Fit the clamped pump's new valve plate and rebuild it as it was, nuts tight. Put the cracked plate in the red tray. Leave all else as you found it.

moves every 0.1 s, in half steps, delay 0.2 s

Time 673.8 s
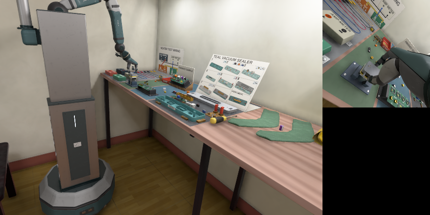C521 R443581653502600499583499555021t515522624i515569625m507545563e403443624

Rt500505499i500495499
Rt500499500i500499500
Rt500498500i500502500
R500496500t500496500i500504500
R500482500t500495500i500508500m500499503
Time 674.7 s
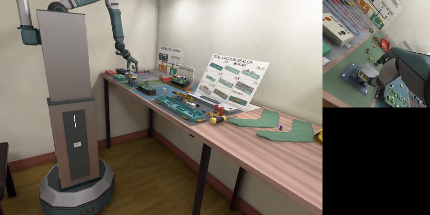C521 R444577653502600499583499555030t515516624i515577625m507544567e402440623

R525476515506500492500m500499504
R546488531511502485500m500500503
R566494542515502479500
R577500551517502475500
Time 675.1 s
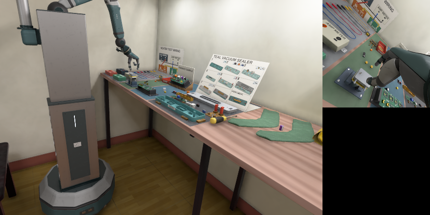C521 R447570655506600501583494555029t515516624i515578625m507543573e400435621

R581506551520502473500
R568522544
R550540533504502498500
R529558520493500514500
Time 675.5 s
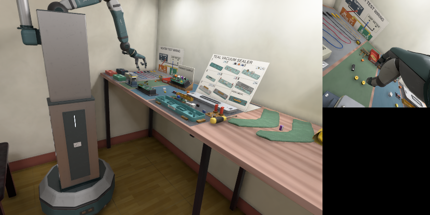C521 R464571666522597513582474552029t515516624i515578625m507544574e403443624

R514572509487500523500
R506574502482500527500
R504572500485500525500
R504558500489500517500
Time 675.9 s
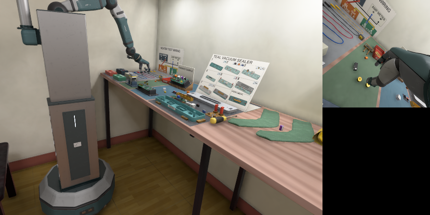C521 R469584669511599507584487552029t515516624i515578625m507544574e407455626

R502542500493500510500
R500522500
hold
hold
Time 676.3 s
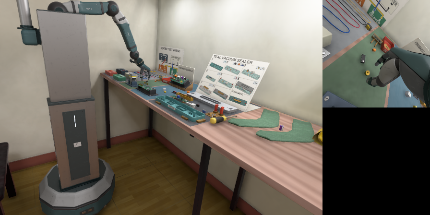C521 R469595669500600500585500553029t515516624i515578625m507544574e409466627

hold
R500500500
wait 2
R498514504t500505500i500495500
R496528508500498500500
R498532508i500495500
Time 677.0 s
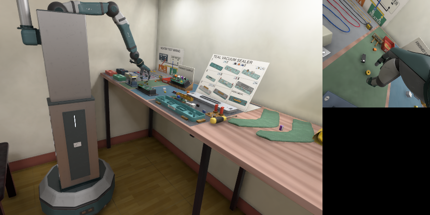C521 R469596669500600500585500553029t515516624i515578625m507544574e409467627

R498526504t500504500i500494500
R500514500
Rt500503500i500494500
R500500500t500504500i500494500
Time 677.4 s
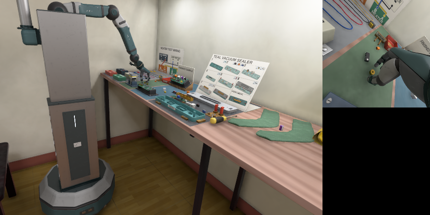C521 R468601670500600500584500554022t515521624i515572626m507544574e409472628

Ri500494500
Rt499504500i500494500
Rt500504500i501494500
Rt500504500i501494500
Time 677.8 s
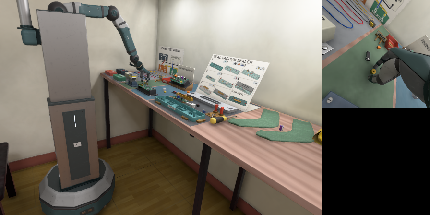C521 R468602670500600500584500554014t516525624i515565626m507544574e410473628

Rt500504500i501494500
Rt500504500i501494500
Rt500501500i500498499
Rt500505499i500494498m500500499
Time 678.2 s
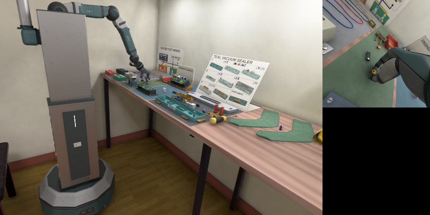C521 R468602670500600500584500554007t515529624i516558626m507544574e410473628

Rt501508498i501492497m500500497
R500498500
R500492500t501510497i502491497m500500497
R500482500m500500497
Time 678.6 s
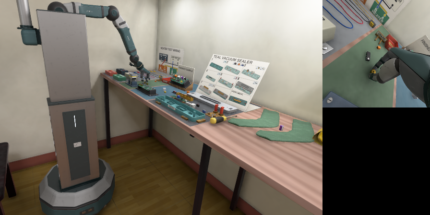C521 R468602670500600500584500554005t515530625i516556626m507544573e409473628

R500470500502500498500m500500497
R498462500504500494500t500508498i501491497m500500497
R498454498507500490500
R496438498511500483500m500500497
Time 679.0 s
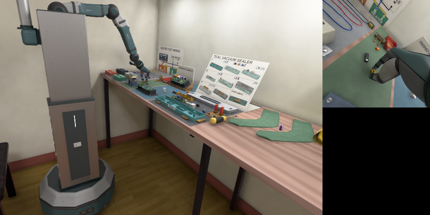C521 R468599670501600500584499554004t516531624i517556626m507544569e409469628

R496420498515500477500
R494408498515500475500
R488410493515500475500t501508498m500500497
R473428488
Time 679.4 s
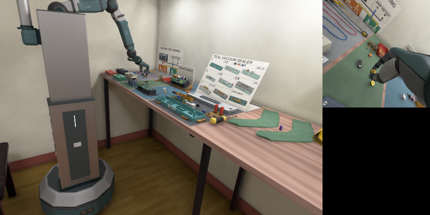C521 R468586670512599508583485553005t515531624i516556626m507544566e408458627

R451454479500498500500
R430478470489498515500
R414496463485496525500
R416504465482496527500
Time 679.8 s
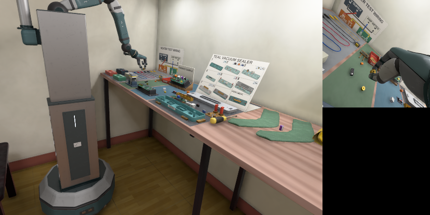C521 R463571668522596514581473552005t515531624i516556626m507544563e404445625

R428506468485498523500
R449508477489498517500
R467510484491500514500
R480516491
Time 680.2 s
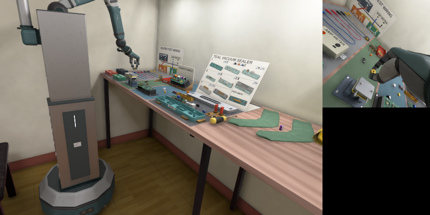C521 R446570660506600504583493556005t515531624i516556626m507544563e399436624

R490520497498500504500
R496516500
R500506500
hold
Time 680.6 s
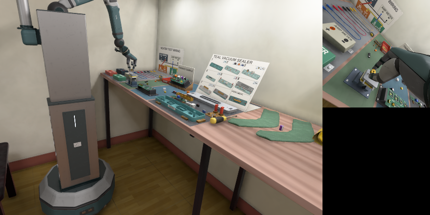C521 R441573657500600500583500556005t515531624i516556626m507544563e399436624

hold
hold
R500502500
R500504500
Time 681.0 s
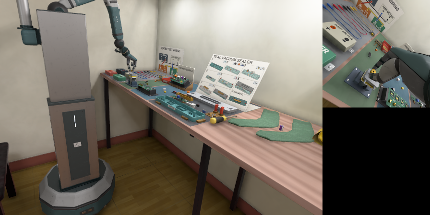C521 R441574657500600500583500556005t515531624i516556626m507544563e399437624

R500504500
R500504500
R500506500
R500506500
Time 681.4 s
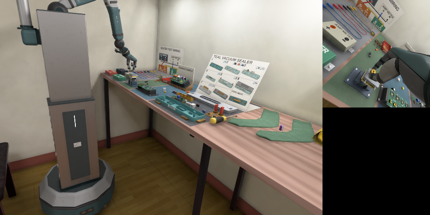C521 R441575657500600500583500556005t515531624i516556626m507544563e399437625

R500506500
R500508500
R500508500
R500506500
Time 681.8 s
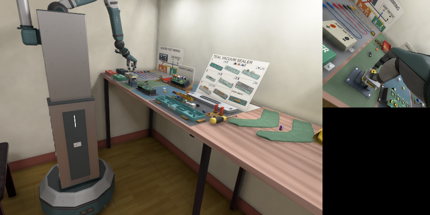C521 R441576657500600500583500556005t515531624i516556626m507544563e400438625

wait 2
Rt501506499i501493498m500501500
R498500502t500502499i500498499
R491498510500496500500t500499500i500501500m500499500
R481498515500494500500t500497500i500503500m500499500
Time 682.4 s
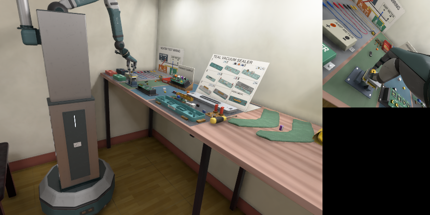C521 R441577658500600500583500556005t515530624i516556626m507545563e400440625

R469498510500494500500t501495500i500505500
R468498494t500495500i499510499m500501504
R498500464500506500500t500499500i499508500m500500504
R531500444500514500500i499505500m499500508
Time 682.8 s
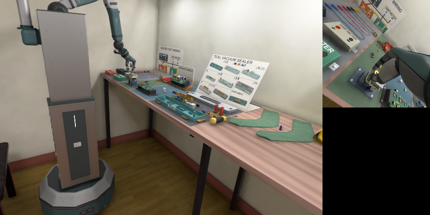C521 R437577659500600500581500559009t515528624i516559626m507544563e399439627

R556502469500512500500m499499507
R557502511i500495499
R521500551500494500500
R474498563500486500500m500500502
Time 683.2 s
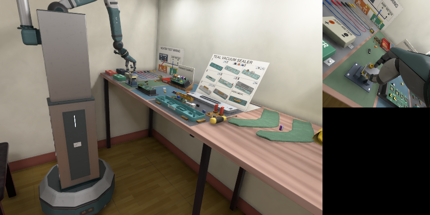C521 R442577653500600500584500554015t515526624i515569626m506543571e401439623

R444500529500488500500
R443498487t511508500
R479500449500508500500t504504500
R526500437500516500500t501501500
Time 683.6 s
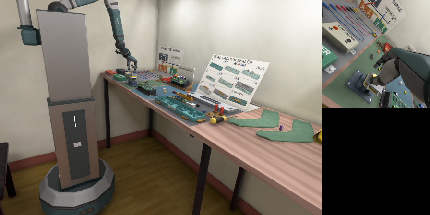C521 R440577661500600500581500559017t512523625i515567625m506543574e399440627

R554502471m500501500
R557502513t499500500i499494499
R521500551500492500500i499498500
R474500561500486500500
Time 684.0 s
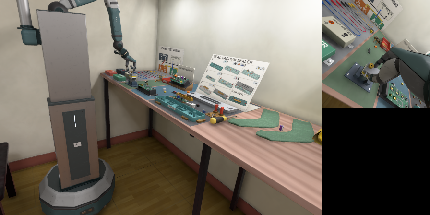C521 R442577653500600500584500554014t516527624i515568626m506543574e401439623

R444498527500488500500
R443498489t512507500
R479500451500508500500
R526500437502516500500t501501500
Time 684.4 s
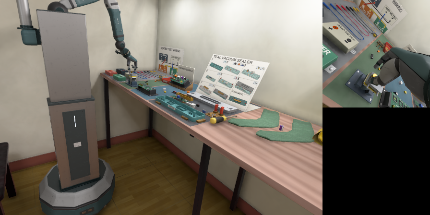C521 R440577661500600500581500559017t512523625i515567626m506544574e399440627

R556502467500512500500
R555502511i501495499
R519500551500492500500
R474500563500486500500
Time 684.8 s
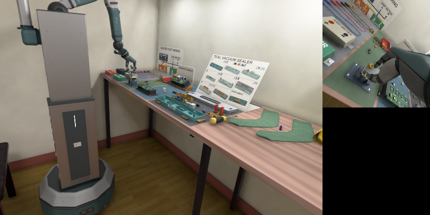C521 R443577653500600500584500553014t516527625i515567626m506544574e402440623

R446500529500488500500i500501500
R443498489t510507500
R479500451500508500500
R526500437500516500500t501501500
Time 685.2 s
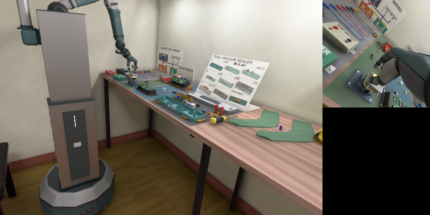C521 R438577661500600500580500559016t514525625i516567625m506544574e398439627

R556502469i499499500
R555502511t499500500i499494499
R519500551500494500500i499498500
R474500563500486500500i500499500
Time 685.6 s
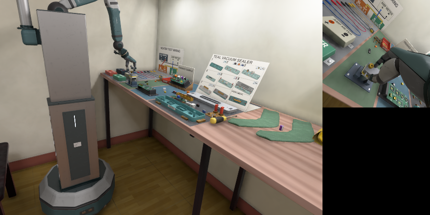C521 R442577653500600500584500554015t516526625i515569626m506544574e401439623

R446498529500488500500
R445498487t510508500
R481500449500508500500t504504499
R524500437502516500500t501501500
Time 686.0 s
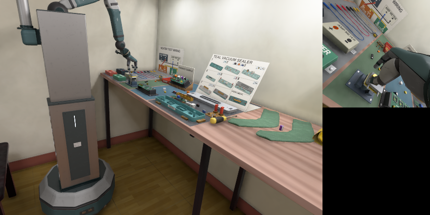C521 R440577661500600500581500559017t512523625i515567626m506544574e399440627

R554502469
R555502513i500495499
R519500553498492500500
R474500563498486500500
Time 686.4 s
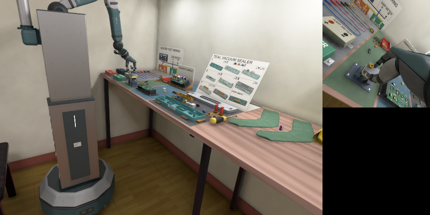C521 R443577653500600500585500553014t516526625i515568626m506544574e402440623

R446498527500488500500
R443498487t510508499
R479502451500508500500
R522500435502516500500t501501500
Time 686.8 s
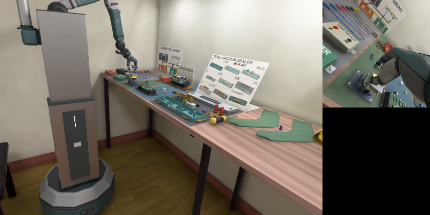C521 R440577661500600500581501559017t513523625i515567625m506544574e399440627

R529500450500514500500t499500500i499499500
Rt499499500i500494499
Ri500498500
Ri500499500
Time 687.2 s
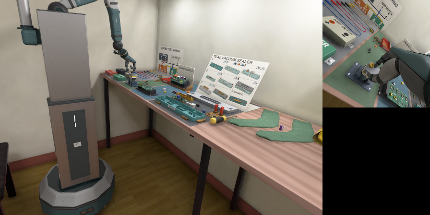C521 R440577651500600500585500553014t516527624i515568626m506544574e401439623

Ri500501500
hold
R502500498
hold
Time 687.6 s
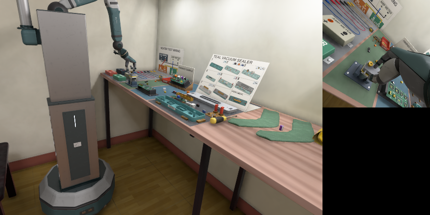C521 R440577651500600500585500553014t515526624i515567626m506544574e401439622

hold
hold
hold
hold
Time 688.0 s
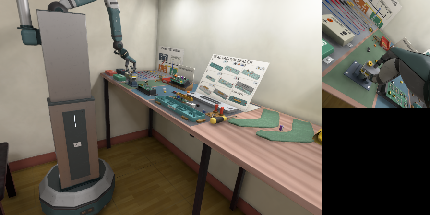C521 R440577651500600500585500553014t515526624i515567625m506544574e402439622

R500500500
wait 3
R498500502
hold
hold
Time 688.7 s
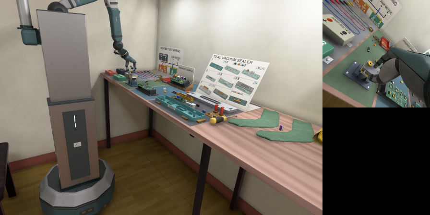C521 R440577651500600500585500553014t515526624i515567625m506544574e402439622

hold
R527500518500500500500
R546500537500498500500
R519500557500492500500
R474500563500486500500
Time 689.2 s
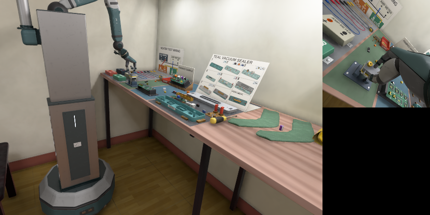C521 R442577652500600500585500553014t515526624i515567625m506544574e402439623

R444498529500488500500
R440498491t511507501
R479500451500508500500
R526500437502516500500t501502500
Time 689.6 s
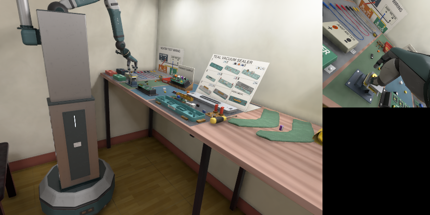C521 R440577661500600500581500559018t512523624i515567625m506544574e399440627

R554500469500512500500i499498500
R555500513t499500500
R519500551500492500500
R474502563500486500500
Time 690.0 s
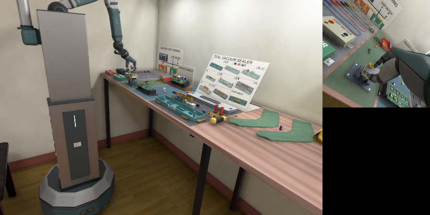C521 R442577653500600500585500553014t516527625i515569626m506544574e401439623

R446500529500488500500
R443498487t512507500
R479500449500508500500t505504499
R526500437500516500500t501501500
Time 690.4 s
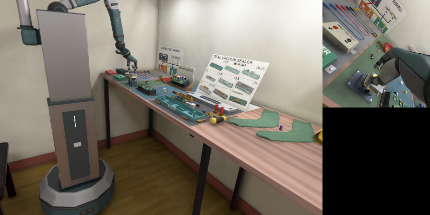C521 R440577661500600500581500559017t512523625i515567626m506544574e399440627

R556502469500512500500t499500500
R555502511500504500500
R519500551500492500500
R474500563500486500500
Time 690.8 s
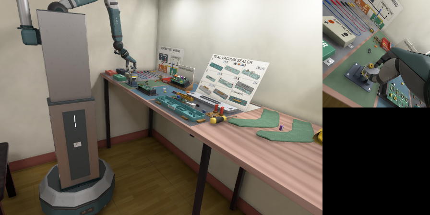C521 R442578653500600500584500553014t516527625i515568626m506544574e401439623

R446498529500488500500
R443498489t511507500
R479500451500508500500
R526500437502516500500t501501500
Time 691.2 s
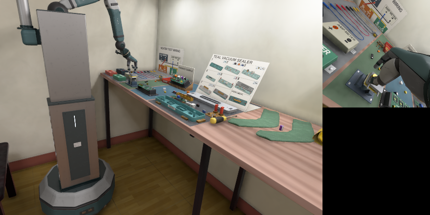C521 R438577661500600500580500559016t513525625i515567626m506544574e399439627

R556500467500512500500i500499499
R555500511i500495499
R519500553500492500500
R474502563500486500500
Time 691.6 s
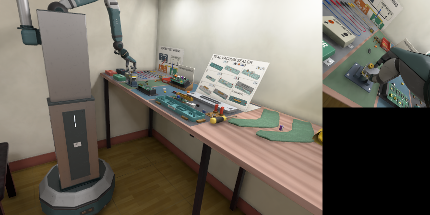C521 R442578653500600500585500553014t516527625i515568626m506544574e401439623

R446500529500488500500i501500500
R443498487t512507500i500501500
R479500451500508500500t505505499i500501500
R524500437500516500500t501501500
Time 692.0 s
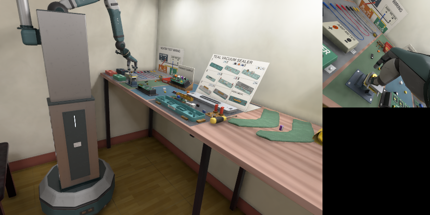C521 R440577661500600500581500559018t511523625i515567626m506544574e399440627

R554500469500512500500t499500500i499499500
R558502509i499494499
R521500551500494500500
R476500563500486500500i500499500
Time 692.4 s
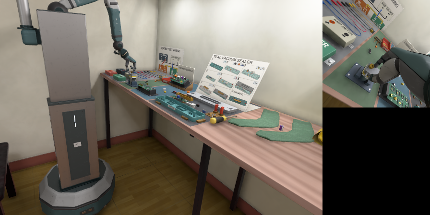C521 R441578653500600500584500554015t516527625i515569626m506544574e401439623

R444500529500488500500
R441498487t515505501
R479500451500508500500t508505500
R526500437500516500500t502502500
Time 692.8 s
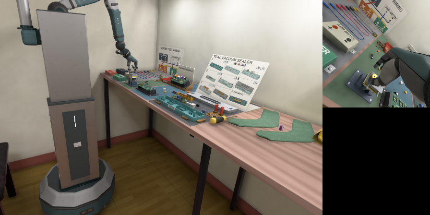C521 R440578661500600500581500559018t509522625i515567626m506544574e399440627

R556500469t499501500
R555502511i500495499
R519500551500494500500t499500500
R478500565500486500500
